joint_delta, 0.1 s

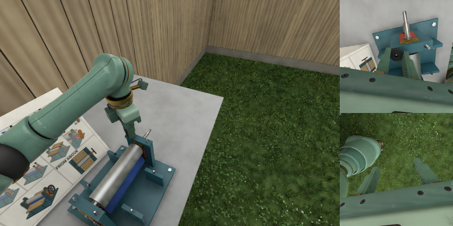R joints 110 92 -79 125 -130 140 -42, 321 -423 303, 1 1 -100, 39 -92 -1, 76. L joints 70 18 -55 94 127 -152 -111, 496 90 174, 0 0 -100, -84 -55 0, 25. Torso joints 321. Base. Head -6 43. Camera 156 -9 562, 73 -7 -68, -10 -100 0

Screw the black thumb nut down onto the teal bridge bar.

R500501501502500501501500 L473484538502538422268475
